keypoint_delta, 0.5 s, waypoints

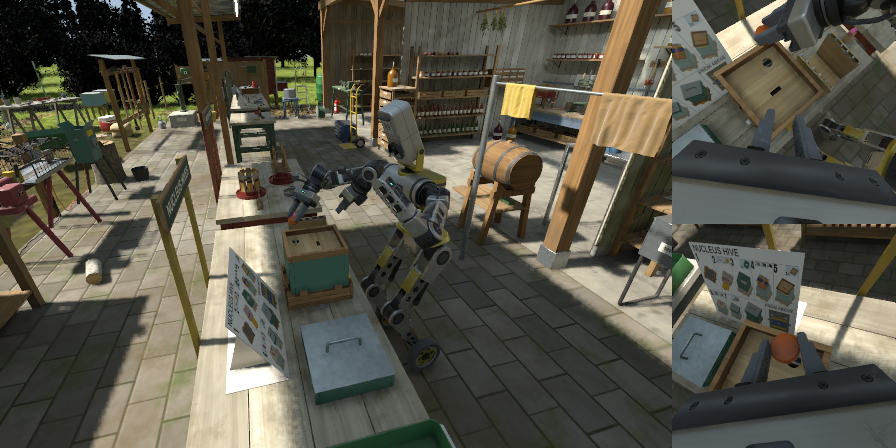R -178 573 1172, -51 69 -51, -71 0 71, 37. L 15 506 1108, -48 80 37, 61 0 79, 26. Base. Camera 901, -1 46 89, 100 1 0

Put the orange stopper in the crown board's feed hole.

R499501498493501507507501493 L499501499501499499501499499 B492500492
